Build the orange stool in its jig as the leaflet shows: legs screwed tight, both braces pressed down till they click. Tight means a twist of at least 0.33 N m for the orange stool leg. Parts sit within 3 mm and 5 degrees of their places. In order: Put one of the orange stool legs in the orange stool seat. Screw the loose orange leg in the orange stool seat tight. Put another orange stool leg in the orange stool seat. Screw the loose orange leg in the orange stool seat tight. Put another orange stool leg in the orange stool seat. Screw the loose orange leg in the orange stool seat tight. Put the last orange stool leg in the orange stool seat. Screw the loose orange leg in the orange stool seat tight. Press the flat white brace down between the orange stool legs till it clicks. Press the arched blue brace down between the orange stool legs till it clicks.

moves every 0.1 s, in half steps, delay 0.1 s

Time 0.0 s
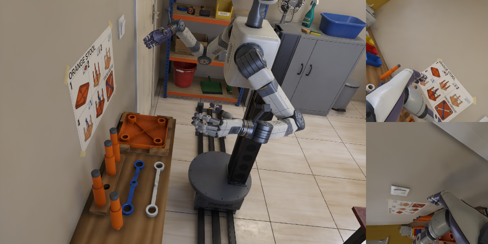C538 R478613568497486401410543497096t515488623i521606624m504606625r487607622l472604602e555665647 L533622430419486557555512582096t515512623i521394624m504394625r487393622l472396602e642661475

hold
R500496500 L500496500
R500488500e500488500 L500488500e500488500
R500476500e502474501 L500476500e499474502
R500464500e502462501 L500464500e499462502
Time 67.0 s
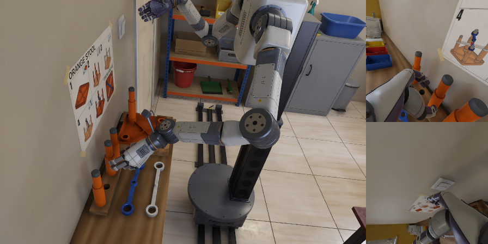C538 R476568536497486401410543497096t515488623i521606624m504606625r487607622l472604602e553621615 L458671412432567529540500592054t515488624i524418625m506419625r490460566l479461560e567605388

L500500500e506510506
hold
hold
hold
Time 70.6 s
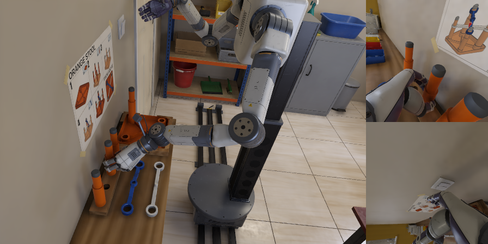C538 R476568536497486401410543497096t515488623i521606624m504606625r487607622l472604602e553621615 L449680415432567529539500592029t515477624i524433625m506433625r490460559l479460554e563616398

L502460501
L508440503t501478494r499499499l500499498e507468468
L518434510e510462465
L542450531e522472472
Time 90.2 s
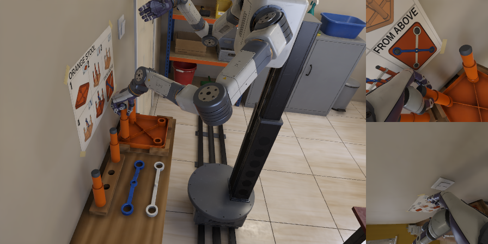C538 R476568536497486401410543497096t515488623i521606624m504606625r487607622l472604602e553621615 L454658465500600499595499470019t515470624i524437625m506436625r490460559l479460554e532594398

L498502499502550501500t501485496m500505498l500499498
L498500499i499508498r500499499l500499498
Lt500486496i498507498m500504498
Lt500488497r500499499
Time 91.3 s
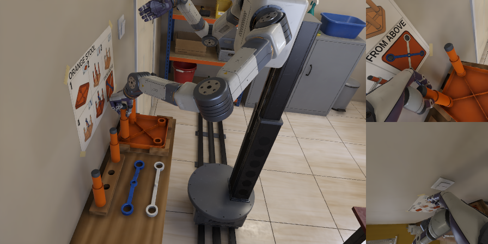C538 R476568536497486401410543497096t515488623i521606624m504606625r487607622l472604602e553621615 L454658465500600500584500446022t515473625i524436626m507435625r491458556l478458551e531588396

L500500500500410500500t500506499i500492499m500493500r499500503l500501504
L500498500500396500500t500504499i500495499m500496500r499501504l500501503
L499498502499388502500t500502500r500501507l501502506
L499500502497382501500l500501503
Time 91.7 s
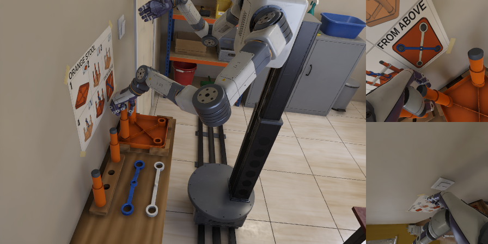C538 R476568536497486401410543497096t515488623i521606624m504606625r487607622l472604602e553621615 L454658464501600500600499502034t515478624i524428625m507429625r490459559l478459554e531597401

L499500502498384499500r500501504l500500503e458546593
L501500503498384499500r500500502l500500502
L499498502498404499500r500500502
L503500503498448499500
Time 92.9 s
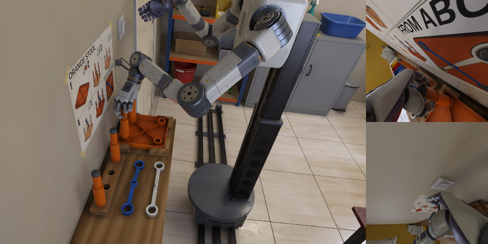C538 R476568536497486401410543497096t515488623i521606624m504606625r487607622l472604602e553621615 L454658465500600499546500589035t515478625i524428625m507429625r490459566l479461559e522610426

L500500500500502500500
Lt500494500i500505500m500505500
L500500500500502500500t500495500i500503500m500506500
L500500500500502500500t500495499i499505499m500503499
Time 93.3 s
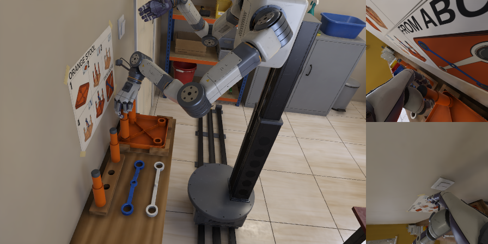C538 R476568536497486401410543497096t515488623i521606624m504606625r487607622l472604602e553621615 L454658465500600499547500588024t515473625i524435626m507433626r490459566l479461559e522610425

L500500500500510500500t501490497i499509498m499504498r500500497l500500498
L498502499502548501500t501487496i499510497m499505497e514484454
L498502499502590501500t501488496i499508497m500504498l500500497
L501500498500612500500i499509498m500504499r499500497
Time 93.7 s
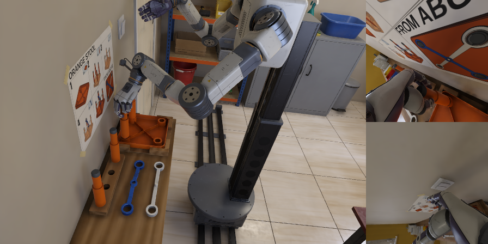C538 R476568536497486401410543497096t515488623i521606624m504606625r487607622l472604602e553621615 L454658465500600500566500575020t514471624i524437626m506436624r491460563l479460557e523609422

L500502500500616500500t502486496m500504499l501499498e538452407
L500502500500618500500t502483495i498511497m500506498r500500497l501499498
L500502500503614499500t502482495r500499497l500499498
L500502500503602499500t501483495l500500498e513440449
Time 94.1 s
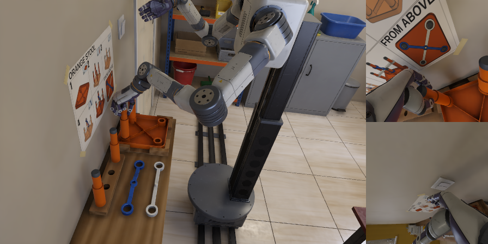C538 R476568536497486401410543497096t515488623i521606624m504606625r487607622l472604602e553621615 L454658465500600499599500513019t515471624i524437626m506437624r490460561l479460555e530599403

L500502500503590499500t501484496m500505499r500499497l500500498
L498502499502576501500
L498500499502544501500t502486496i498510497m500504498r500499498l500499498
Lt502487497i499509498m500503499
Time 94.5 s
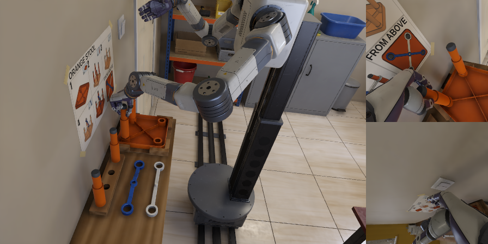C538 R476568536497486401410543497096t515488623i521606624m504606625r487607622l472604602e554621615 L454658465500600499584500446019t515472624i524437626m506437625r490458557l479459552e531589396

Lt501488497i499508498r499499499
Lt501489497m500502499
Lt501490498i498507498
Lt500495499i499503499m500501500
L500502500500496500500t500501500i501500500m500500501r501500500
L500502500500474500500t500502500i500498500m500498500
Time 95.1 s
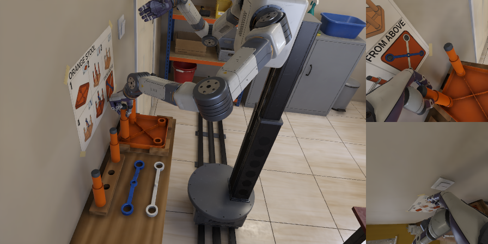C538 R476568536497486401410543497096t515488623i521606624m504606625r487607622l472604602e553621615 L454658465500600500583500444021t515472625i524437626m506436625r490458556l478458551e531588396

L502502501500442500500t500504500i500496500m500496500
L500502500500416500500t500507500i500490500m500492500r500501502l500501502
L498500499499400502500t500504500i499492499m500492500r499501504l500501503
L499498502499388502500i499496499m500497500l501503504
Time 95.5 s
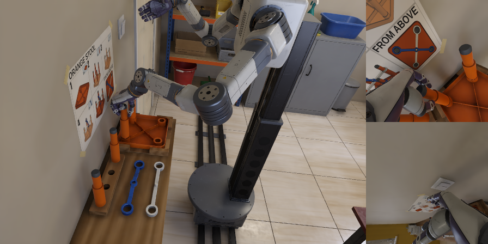C538 R476568536497486401410543497096t515488623i521606624m504606625r487607622l472604602e553621615 L454659465501600500599499485033t515478625i525430626m506430625r491458557l478459552e532593398

L499498502497382501500t500499500r500501506l501501505e466556575
L499498502498384499500i500501500l500500503
L499498502498382499500r500501505l500500503
L502500501498392499500r500500502e462534599
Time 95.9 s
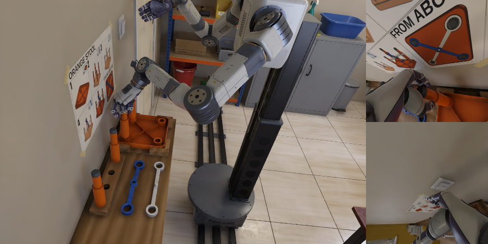C538 R476568536497486401410543497096t515488623i521606624m504606625r487607622l472604602e553621615 L454658465500600501578500562034t515478625i524428625m506429625r490460564l478460557e526605412

L502500501498430499500r500500502
L502500501498470499500l500500501
hold
hold
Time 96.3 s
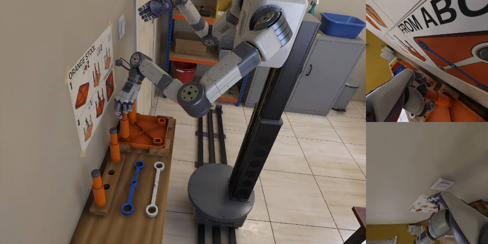C538 R476568536497486401410543497096t515488623i521606624m504606625r487607622l472604602e553621615 L454658465500600500546500589034t515478625i524428625m506429625r490460566l478461559e522609425

hold
Lt500495500i500505500m500505500
L499500502500502500500
L500500500500504500500t500495500i500505500m500505500
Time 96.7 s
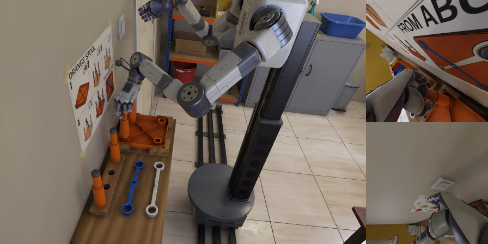C538 R476568536497486401410543497096t515488623i521606624m504606625r487607622l472604602e553621615 L454659465500600500546500589029t515475625i524431626m506431625r490460566l478461559e522609425

Lt500495500i500505500m500505500
L501500498500502500500t500496499i500502499m500502499
L500500500500510500500t501486496i499507498m500506498r500500498l501500499
L498500499500548500500t502476491i498511496m499510495r500500497l501500497
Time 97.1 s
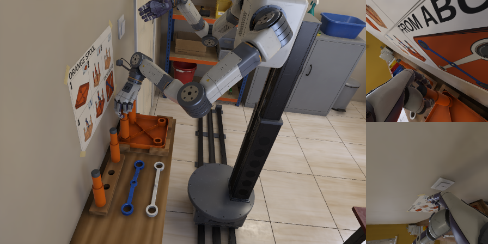C538 R476568536497486401410543497096t515488623i521606624m504606625r487607622l472604602e553621615 L454658465500600500548500588022t515472625i524435626m507435625r490460566l478461559e522609425

L499500497500588500500t502476491m499511495e527470420
L501500498500612500500t502477492i498512497r500500497l501500497
L501500498500616500500m500510496r500500497l501499498
L499500497500618500500r500500497l501499498e535444415
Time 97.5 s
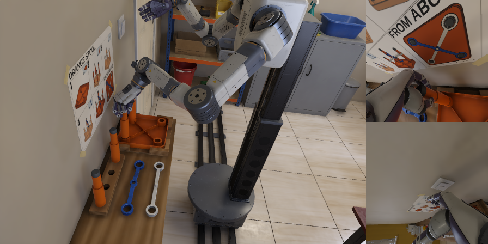C538 R476568536497486401410543497096t515488623i521606624m504606625r487607622l472604602e553621615 L454659465500600499590500543019t516470624i523436625m506436624r490460562l479461556e526604412

L498500499501616498500t500479493i499511497m500509497r500500497l500500498
L498502499503604499500t500480494i499510497l500500498e511438449
L500502500503590499500t500482494i499509497m500508497r500499497l500500498
L498500499502574501500t500483494m500507497l500499498
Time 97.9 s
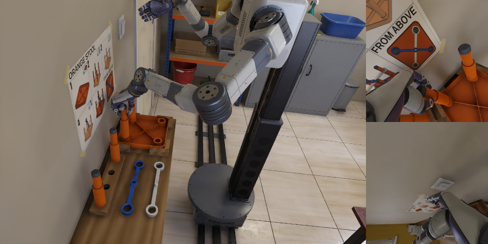C538 R476568536497486401410543497096t515488623i521606624m504606625r487607622l472604602e553621615 L454659465501600499595499468019t516470624i523436625m506436625r491460559l479460553e531593398

L498500499502544501500t500484495i499508498m500507498
L498500499502516501500m500506498r499499498
Ll500499499
Lt499484495r499499499
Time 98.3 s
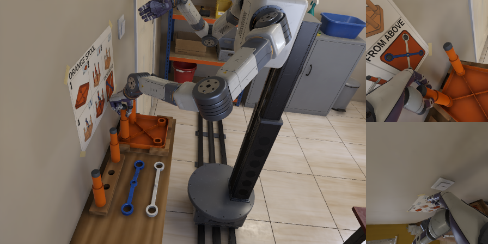C538 R476568536497486401410543497096t515488623i521606624m504606625r487607622l472604602e553621615 L454659465500600499583500444019t516470624i524436625m506436625r490459557l479459551e531588396

Lt499485496i499507498
Lt500493498i500503499m500503499
L500500500500496500500t500501500i500499500m500499500
L500502500500474500500t500502500i500497500m500497500
L502502501500442500500t500504500i500496500m500496500
L499500502500416500500t500506500i500494500m500494500r500501502l501502502
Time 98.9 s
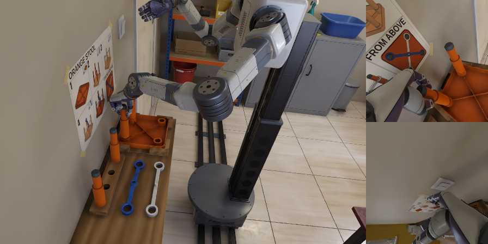C538 R476568536497486401410543497096t515488623i521606624m504606625r487607622l472604602e553621615 L454659465500600500584500446022t516472624i524435625m506435625r490458556l478458551e531589396

L499498502500400500500r500501504l500501503
L497498501499388502500t500503500l500502506
L499498502497386501500r500501506
L499500502498384499500l500500502e460548588
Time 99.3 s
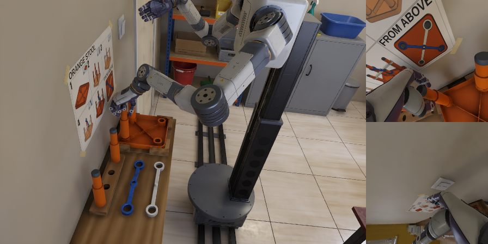C538 R476568536497486401410543497096t515488623i521606624m504606625r487607622l472604602e553621615 L454659465500600501599500515034t516478624i524429625m506429625r490459560l478460554e530599403

L499500502498382499500r500500504l501500502
L500500500498390499500r500500502
L504500501498428499500r500500502l501501502
Ll500500502
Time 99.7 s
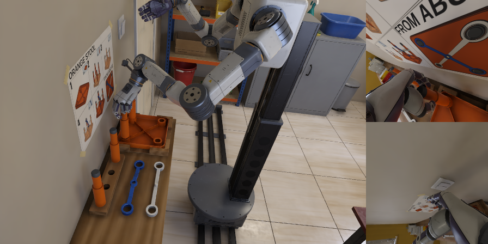C538 R476568536497486401410543497096t515488623i521606624m504606625r487607622l472604602e553621615 L454659465500600501557500582034t516478624i524428625m506429625r490460565l479461558e523608421

hold
hold
hold
Lt499495500i500505500m500504500
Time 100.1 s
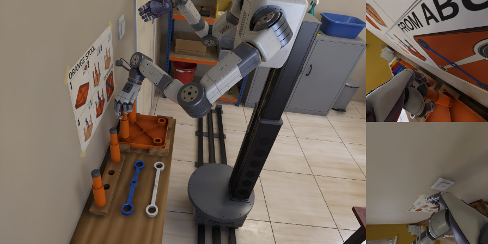C538 R476568536497486401410543497096t515488623i521606624m504606625r487607622l472604602e553621615 L454659465500600500546500589035t516478624i524428625m506429625r490460566l478461560e522609425

hold
L499500502500502500500i500505500m500504500
Lt500496500i500505500m500505500
L499500497500502500500t500496500i500504500
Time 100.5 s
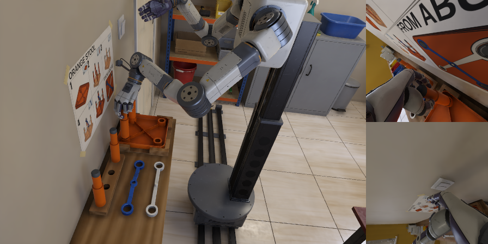C538 R476568536497486401410543497096t515488623i521606624m504606625r487607622l472604602e553621615 L454659465500600500547500588026t515474624i524433625m506432625r490460566l478461560e522609425

L499500497500510500500t500496500i500501500m500504500
L500500500500548500500t501495499i499503499m500502499e512480453
L500500500500590500500t502484495i499508497m500506497r500500497l501500498
L501500498500612500500t502477492i498512496m499509496
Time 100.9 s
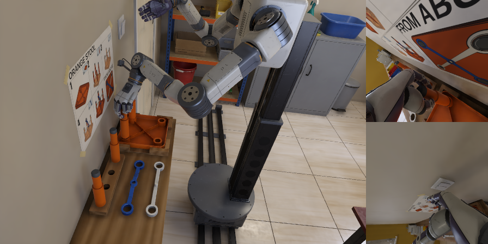C538 R476568536497486401410543497096t515488623i521606624m504606625r487607622l472604602e553621615 L454659465500600500559500581021t515472625i524435626m506436625r490460566l478461560e523608421

L501500498500616500500t501480493i499510497m500508497r500500497l501500497
L498500499500618500500t501480493i498511497m500509497r500500497l501500497e535444417
L498500499503614499500t500481494m500508497r500500497
L500502500503602499500r500500497l500500498e511436449
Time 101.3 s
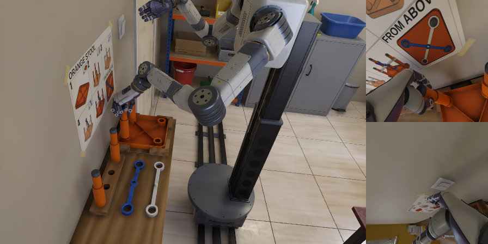C538 R476568536497486401410543497096t515488623i521606624m504606625r487607622l472604602e553621615 L454659465500600499599500513019t516470624i524436625m506436625r490460563l479461556e530599403

L500502500502590501500t500482494i499510497r500500497l500500498
L500500500502576501500t500483495m500507498l500499498
L498500499502546501500t500484496i499509498r500499497l500499498
Lt500485496m500506498l500499498
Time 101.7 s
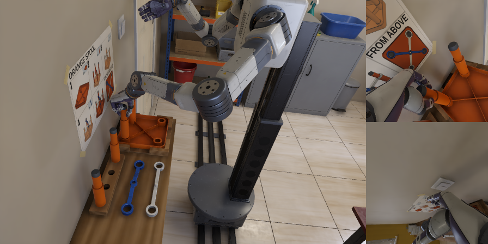C538 R476568536497486401410543497096t515488623i521606624m504606625r487607622l472604602e553621615 L454659465500600499587500450019t515470624i524436625m506436625r490460559l479460554e531588396

Lt500485496i498508498
Lt500486496i498507498m500505498r500499499l500499499
Lt499488496i499506498m500504498
L500500500500498500500t500494498i500503499m500502499
L500500500500496500500t500501500i501500500m500500501r500501500l500501500
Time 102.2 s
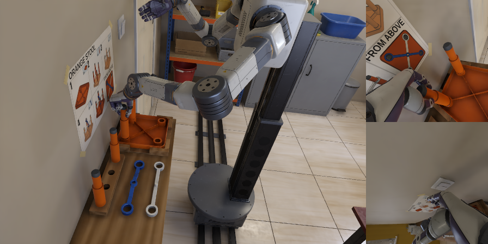C538 R476568536497486401410543497096t515488623i521606624m504606625r487607622l472604602e553621615 L454659465500600500583500444019t515471624i524437626m506437625r490459557l478459552e530587396

L500502500501474498500t500502500i500498500m500498500
L502502501501442498500t500504500i500496500m500496500
L502502501500418500500t500506500i500492500m500493500r500501502l500500502
L500498500499400502500t500505500i499493500m500493500r500499505l501500503
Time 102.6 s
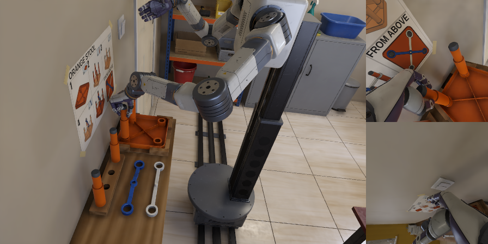C538 R476568536497486401410543497096t515488623i521606624m504606625r487607622l472604602e553621615 L454659465501600500589499455023t515473624i525435626m506435625r490460557l478460552e531590396

L497498501499388502500t500502500i499496500m500497500r500500505l501501503
L497498501497384501500i499500500r500501504l501501505
L499500502498384499500r500500502
L499500502498384499500r500500502l500500504e458544598
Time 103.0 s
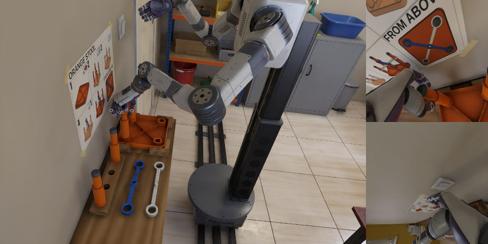C538 R476568536497486401410543497096t515488623i521606624m504606625r487607622l472604602e553621615 L454659465500600501597500526035t515478624i524428626m506428625r490460562l479460555e528601407

L501500503498392499500r500500502l500500502
L501498503498430499500
L504500501498472499500r500500502
L501500498498494499500
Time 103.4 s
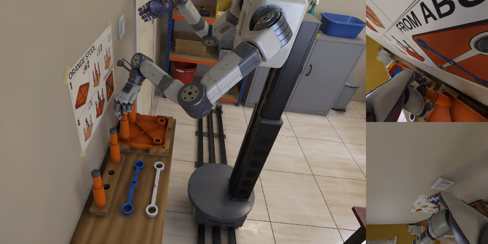C538 R476568536497486401410543497096t515488623i521606624m504606625r487607622l472604602e553621615 L454659465500600501548500587034t515478624i523429626m506429625r491461564l479461559e522609424

L501500498r500499501
hold
Lt500495500i500506500m500505500
L499500502500502500500
